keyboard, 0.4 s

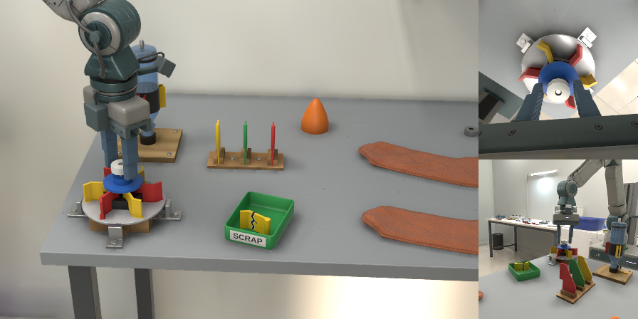R -182 585 1015, 0 100 -1, 67 0 -74, 41. Camera 678, 0 49 87, 100 0 0

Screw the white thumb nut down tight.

> q48
